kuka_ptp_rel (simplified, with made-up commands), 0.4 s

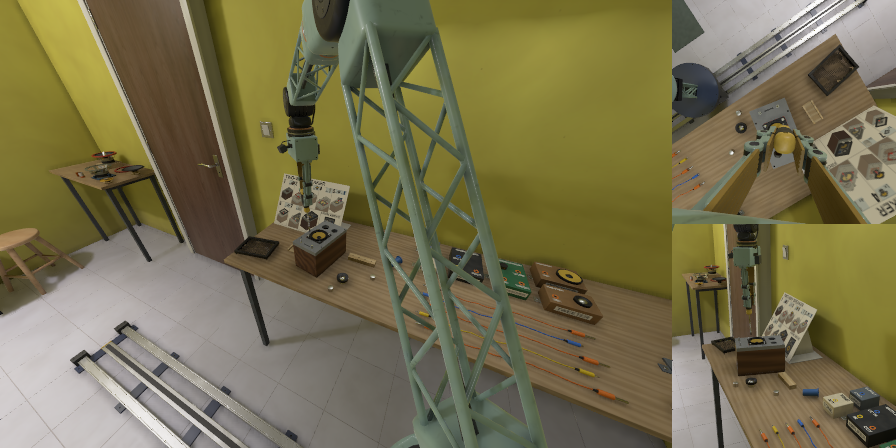R joints 3 32 83 0 65 -93, 854 -42 328, -1 0 -100, 100 0 -1, 30. Torso joints 31. Base. Head -24 32. Camera 62 174 722, 77 -34 -54, -40 -92 0

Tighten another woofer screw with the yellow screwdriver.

PTP_REL {A1 -0.40, A2 -0.54, A3 1.47, A4 0.19, A5 -1.21, A6 -35.46}
GRIP(22.1)
